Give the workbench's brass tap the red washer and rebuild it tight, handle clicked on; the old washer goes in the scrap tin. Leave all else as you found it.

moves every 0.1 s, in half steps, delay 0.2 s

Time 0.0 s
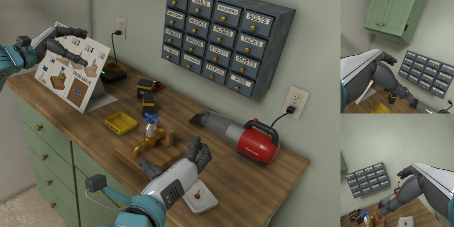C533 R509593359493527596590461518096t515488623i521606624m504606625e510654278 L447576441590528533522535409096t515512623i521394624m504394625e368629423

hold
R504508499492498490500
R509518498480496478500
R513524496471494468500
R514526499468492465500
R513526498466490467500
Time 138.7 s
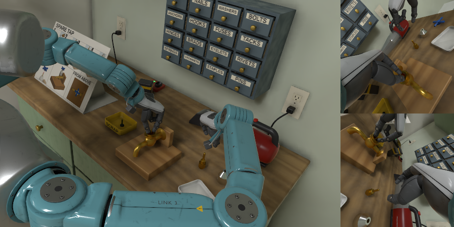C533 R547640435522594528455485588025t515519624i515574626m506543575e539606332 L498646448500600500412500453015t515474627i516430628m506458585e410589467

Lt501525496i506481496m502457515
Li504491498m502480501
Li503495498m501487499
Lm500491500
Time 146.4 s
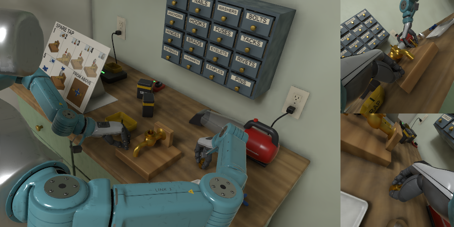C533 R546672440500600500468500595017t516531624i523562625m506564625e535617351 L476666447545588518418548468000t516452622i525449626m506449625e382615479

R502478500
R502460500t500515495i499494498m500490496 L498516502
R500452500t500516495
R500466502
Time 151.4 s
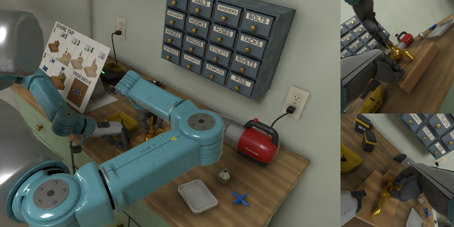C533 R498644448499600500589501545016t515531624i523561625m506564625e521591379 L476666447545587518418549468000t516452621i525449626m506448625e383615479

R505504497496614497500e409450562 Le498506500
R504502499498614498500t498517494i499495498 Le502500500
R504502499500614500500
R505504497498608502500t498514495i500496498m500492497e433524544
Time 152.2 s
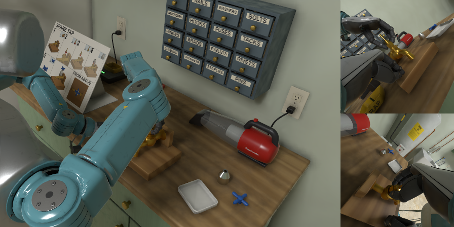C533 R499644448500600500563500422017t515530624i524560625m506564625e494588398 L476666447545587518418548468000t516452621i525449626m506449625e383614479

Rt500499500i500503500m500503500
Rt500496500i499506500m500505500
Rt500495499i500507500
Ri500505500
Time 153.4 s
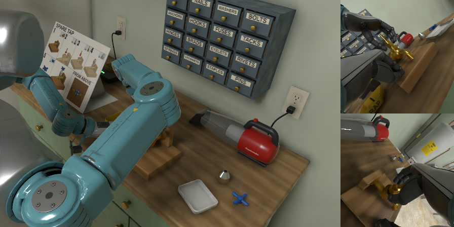C533 R499644448500600500595500468038t515520624i524574625m506574625e505583390 L476666447545588518418548468000t516452621i525449626m506449625e383614479

R502502502500398502500
R500500500500398502500e562492430
R500500498500398502500
R500502500500396502500e559512424
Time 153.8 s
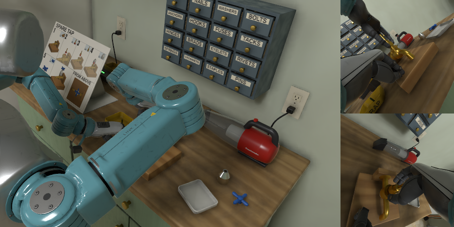C533 R499644448500600500591500542039t515520624i524574625m506574625e519581377 L476666447545587518418548468000t516452621i525449626m506449625e383614479

R502502500500396502500
R502502500500398502500e543522435
R502502500502404502500
R502502502502410502500
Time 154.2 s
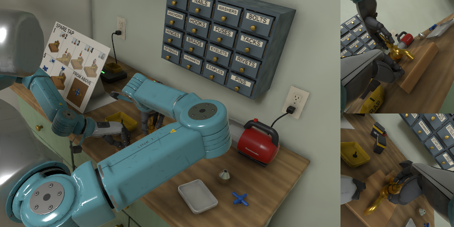C533 R498644447501600499528501596039t515520624i524574625m506574625e529584362 L476666447545587518418548468000t516452621i525449626m506449625e383614479

R504502503500416502500
R503502505500418502500
R501502504500416502500e505576517
R502502502500408500500
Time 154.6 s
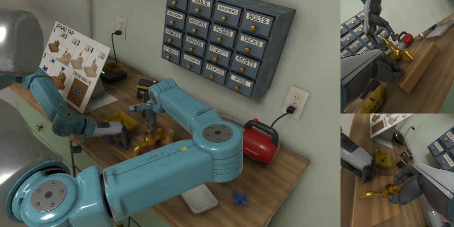C533 R499644447500600500473500596039t515520624i524574625m506574625e533592358 L476666447545587518418548468000t516452621i525449626m506449625e383614479

R502504500500400500500
R500500500500396500500
R500502500500396500500t500502500i500498500m500497500
R500502502500394500500i500499500m500499500
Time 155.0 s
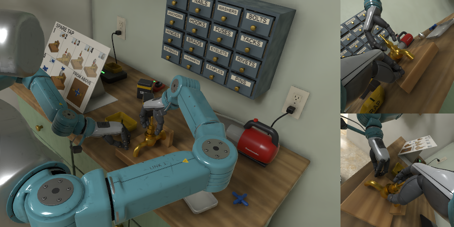C533 R499644447500600500413500549039t515520624i524574625m506574625e529604369 L476666447545587518418548468000t516452621i525449626m506449625e383614479

R500502502500402498500t500508499i500496499m500496499
R498500502498438498500t500499500i501500500m501500500
R500500500498476498500t500505499i500497499m500497499
Rt500499501i500500501m500499501
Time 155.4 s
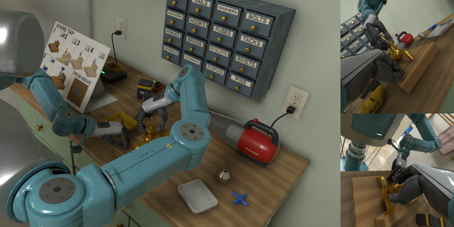C533 R498644448498600500401498487031t515525624i524571625m506571625e516604386 L476666447545587518418548468000t516452621i525449626m506449625e383614479

Rt500502500m500499500
Rt500506499i499497500m500497499
Rt500503500i500496500m500496500
Rt500503501i500495500
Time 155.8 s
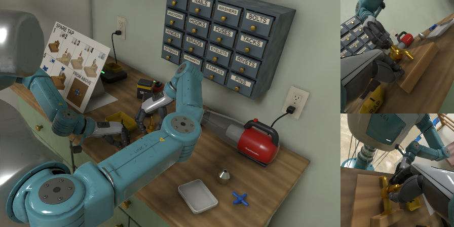C533 R498644447499600500401499485029t515526624i524570626m506570625e515604386 L476666447545587518418548468000t516452621i525449626m506449625e383614479

Rt500496501i500496500m500497501
Ri500495500m500496500
Ri500495500m500495500
Ri500495500m500495500
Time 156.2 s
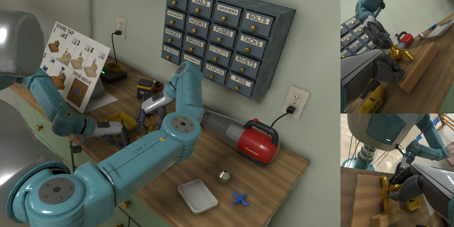C533 R498644447499600500401499485024t515526624i524565625m506565625e515604386 L476666447545587518418548468000t516452621i525449626m506449625e383614479

Rt500503500i500499500m500499500
Rt501511498i499497498m500497498
Rt501517496i499494498m500494497
Rt501517495i499492497m499492496
Rt501513496i499492498m499492497
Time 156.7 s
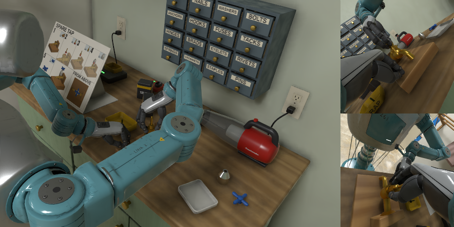C533 R498644447499600500401499485018t516529624i524562625m507563625e515604386 L476666447545587518418548468000t516452621i525449626m506449625e383614479

hold
Rt501513497m500491497
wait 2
R501502504500542498500t501515496e538500460
R501502504500584498500
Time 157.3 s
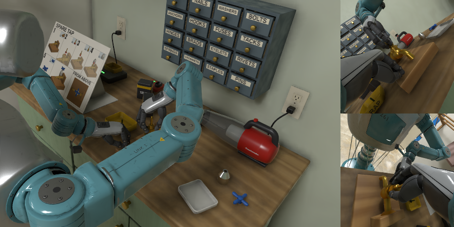C533 R498644447499600500401499485017t516530624i524561625m506563625e515604386 L476666447545587518418548468000t516452621i525449626m506449625e383614479

R502502502500604500500t499515495i498492497
R504504503500606502500e562494410
R504502503500604502500
R504502503502602500500
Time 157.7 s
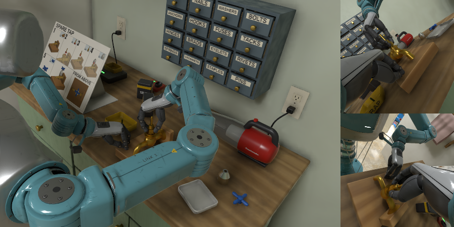C533 R498644447501600499413501550016t517530624i524561625m506562625e529604369 L476666447545587518418549468000t516452621i525450626m506449625e383614479

R504502503502598500500
R504502501502592500500
R504504501500590502500
R504504501500592500500e495478505
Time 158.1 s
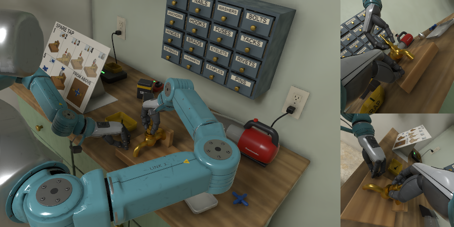C533 R498644448501600499459501591016t517530624i523561625m506563625e533597359 L476666447545587518418549468000t516452621i525450626m506449625e383614479

R504502501500594500500
R504502501500600500500
R504504501500604500500
R504504499500606498500
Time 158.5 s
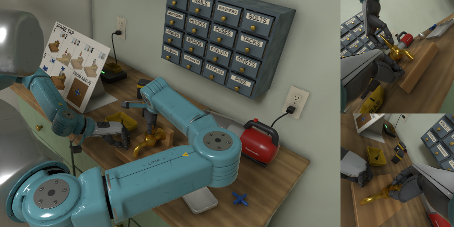C533 R498644448499600499533501594016t516530624i523561625m506563625e531593363 L476666447545587518418548468000t516452621i525450626m506449625e383614479

R502502498498604498500e445478575
R502502498498604498500t498515496i499492498m500491496
R502504498498604498500e436490571
R502504498498606500500e429480566
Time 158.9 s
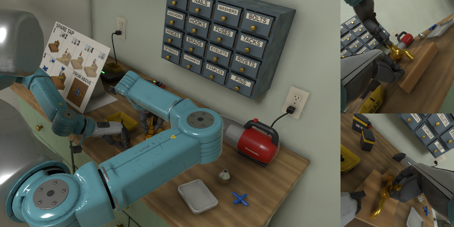C533 R498644448499600500589500545016t516530624i524561625m506563625e520589378 L476666447545587518418548468000t516452621i525450626m506449625e383614479

R500504498498606500500e419462560
R500504498498604500500e417470553 Le500506498
R500502498498604500500e434514549
R500502498498604500500e440534546
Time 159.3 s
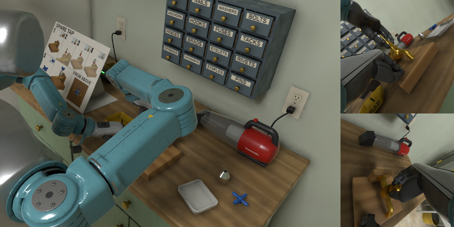C533 R499644448500600500596501471016t516530624i524560625m507563625e505584391 L476666447545587518418548468000t516452621i525450626m506449625e383614479

R498504498498588500500t499510497i499496499m499495498e442518536
R496502499500548500500t500502500i500499500m500499500
R498502500500516500500t500499500i500501500m500501500
Rt500498500i500502500m500501500
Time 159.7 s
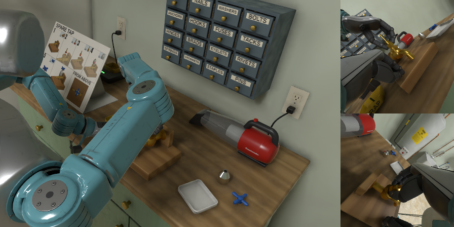C533 R499644448500600500564500423017t515529624i524560625m507563625e494588398 L476666447545587518418548468000t516452621i525450626m506449625e383615479

Rt500498500i500503500m500502500
Rt500498500i500503500m500503500
Rt500495500i500507500m500505500
Rt500496500i499508500
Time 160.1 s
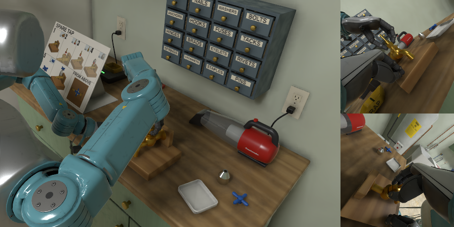C533 R499644448500600500562500422022t516527625i524563625m507565625e494588398 L476666447545587518418548468000t516452621i525450626m506449625e383615479

Rt500498500i499506500m500503500
Ri500502500
R500502500500484500500t500497500i500503500m500504500
R500502500500446500500i500503500m500505500e541500479
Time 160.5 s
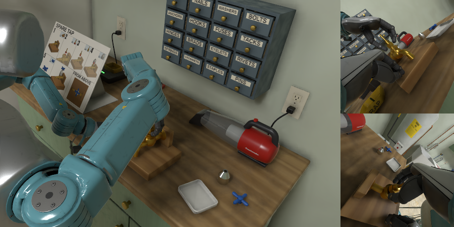C533 R498645448500600500562500422032t515523625i524571625m507569625e494588398 L476666447545587518418548468000t516452621i525450626m506449625e383615479

R502500502500412500500
R502500502500398500500
R500502500500396500500
R500500500500398502500e560468442
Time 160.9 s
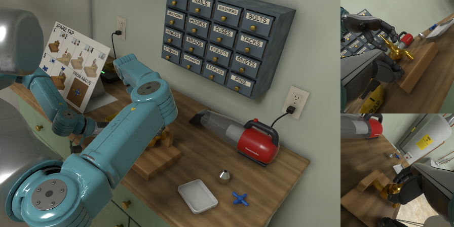C533 R498645448500600500590500457038t515521624i524573625m507574625e504586392 L476666447545587518418548468000t516452621i525450626m506449625e383614479

R502500500500398502500
R502500502500398502500
R500500502500398502500e562496428
R500502500500398500500
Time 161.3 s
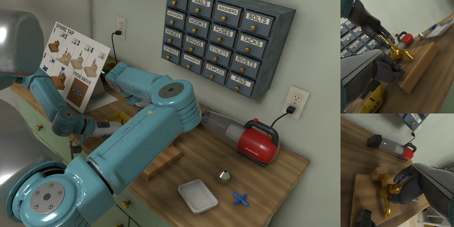C533 R498645448500600500592500540039t515520624i524574625m507574625e517581379 L476666447545587518418548468000t516452621i525450626m506449625e383615479

R500502500500396500500
R502502500500396502500e550526430
R502502500500400502500
R502502502500408502500
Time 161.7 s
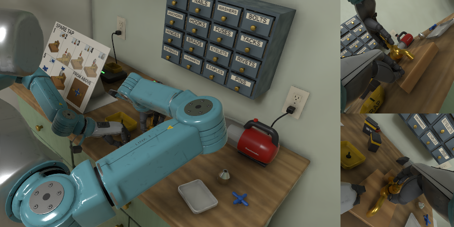C533 R498645448501600499547500588039t515520624i524574625m507574625e528584364 L476666447545587518418549468000t516452621i525450626m506449625e383615479

R504500503500412502500
R504502503499416504500
R501502504500416502500
R502502502500414500500e499574524
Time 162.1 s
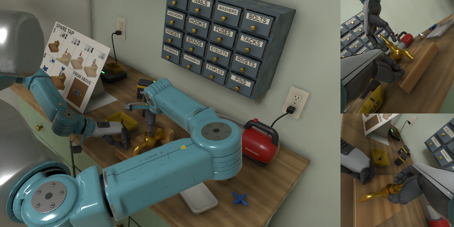C533 R498644447500600499474501597039t515520624i524574625m507574625e533591358 L476666447545587518418548468000t516452621i525450626m506449625e383615479

R502502502500406500500
R502504500500398502500
R500502502500394500500
R500502502500394500500t500504500i500496500m500496500
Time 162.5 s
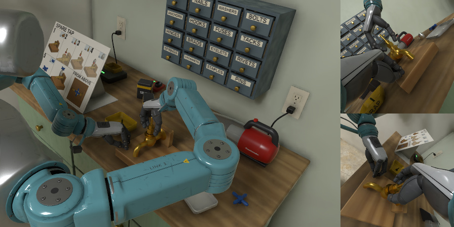C533 R499645448500600500425500566039t515520624i524574625m507574625e530604367 L476666447545587518418548468000t516452621i525450626m506449625e383614479

R500502502500396500500t500506499i500498499m500498499
R500500502500416498500t500503500i500499500m500498500
R500500502500454498500t500503500i500499500m500499500
Rt500508498i500495499m500496499
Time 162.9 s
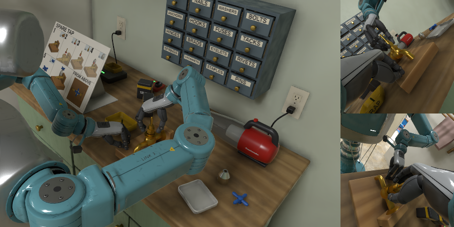C533 R498645448498600500400498497032t515524624i524571625m507572625e517605385 L476666447545587518418548468000t516452621i525450626m506449625e383614479

R502500500t500499500i500501500m499500500
Rt500504499i500498500m500498500
Rt501509498i500497500m500496499
Rt501516496i499492499m500492498
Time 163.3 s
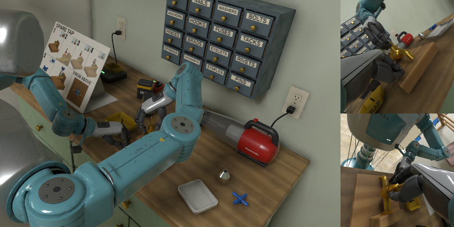C533 R498645448499600500401499485028t515527624i524570625m506570625e515604386 L476666447545587518418548468000t516452621i525450626m506449625e383614479

Rt501515496
Rt501515496i499494499m500494499
hold
Rt501515496i499494499m500495499
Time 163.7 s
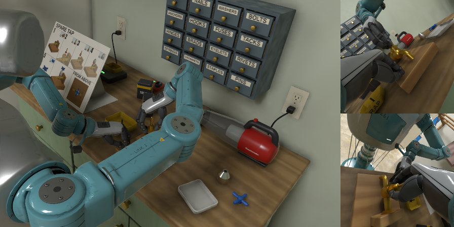C533 R499645448499600500401499485019t515531623i523565625m507564624e515604386 L476666447545587518418548468000t516452621i525450626m506449625e383614479

Rt501516495i499493498m499494498
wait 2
R500502502498542498500e538502460
R500502502498584498500
R500502500500604500500e577500405
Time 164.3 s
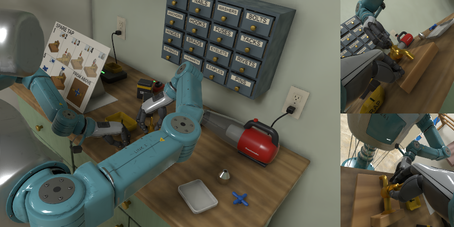C533 R499645448501600499400501505018t516531623i523564625m506564624e518604384 L476666447545587518418548468000t516452621i525450626m506449625e383614479

R500502502502606502500
R500502502502602502500
R502502502502600502500e533472433
R502502502500596500500
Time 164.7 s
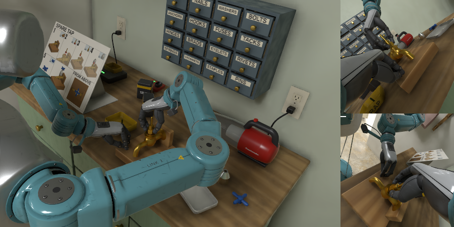C533 R498645447501600499424501565018t516531623i523564625m506564624e531603365 L476666447545587518418548468000t516452621i525450626m506449625e383615479

R502502502500592500500
R502502502500590502500
R502502502502592502500e495484507
R502502502500594500500
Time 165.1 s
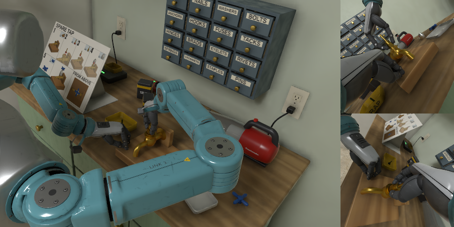C533 R498645447500600499482501598018t516532623i523564625m506564624e533595358 L476666447545587518418549468000t516452621i525450626m506449625e383615479

R502502502500598500500
R504502503500602500500
R504502503500604500500
R504502503500606500500e445480577
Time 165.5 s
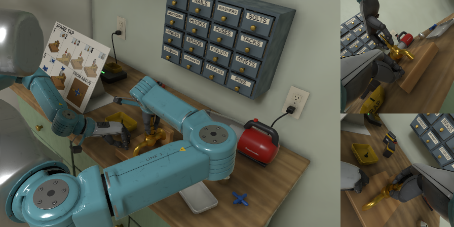C533 R498645447499600500559501581018t516532623i523564625m506564624e529592367 L476666447545587518418549468000t516452621i525450626m506449625e383614479

R504502503500606500500e439478574
R504502501498604498500e436486569
R504504501498604500500e429480566
R504504499498604500500e421468560
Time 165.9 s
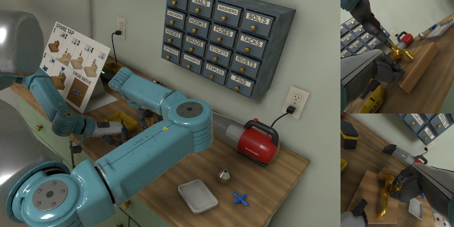C533 R498645448500600500598500518017t516532623i523564624m506564624e517589382 L476666447545587518418548468000t516452621i525450626m506449625e383615479

R504502499498604500500e419472552 Le500502500
R504502501500604500500e436514547
R504502499500604500500t499516495i500495499e443532544
R503504496498590502500t499510498i500497500m500496499e445518534
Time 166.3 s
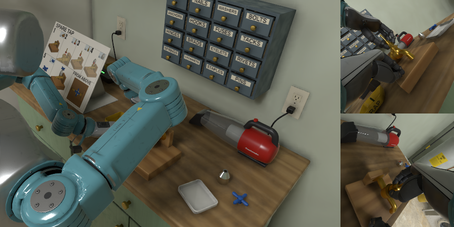C533 R498645448500600500588500453017t516531623i523564624m506564624e501586394 L476666447545587518418549469000t516452621i525450626m506449625e383614479

R500502498498550500500t500502500i499500500m500499500
R500502498500516500500t501500500i499501500m500501500
Rt501499500i500502500m500502500
Rt500499499i500503500m500503500
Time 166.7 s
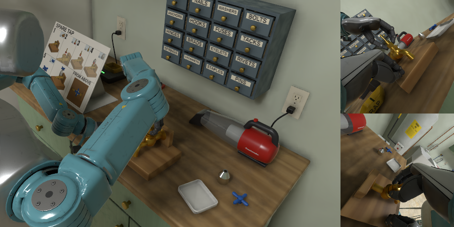C533 R498645448501600500562499421020t516529624i523564625m506564624e494588398 L476666447545587518418548468000t516452621i525450626m506449625e383614479

Ri500503500m500503500
hold
Ri500500499
R502502502500484502500t499495500i500503500m500504500
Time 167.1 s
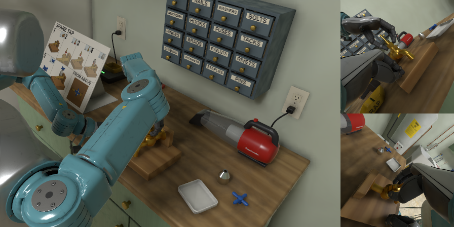C533 R498645447500600500562500422025t517527624i523567625m506567624e494588398 L476666447545587518418548468000t516452621i525450626m506449625e383614479

R502502500500444502500t499492500i500505500m500505500e540498481
R502500500500412500500i501506501m500505501
R500500502502398500500t499496501
R500500502500396500500m501502501
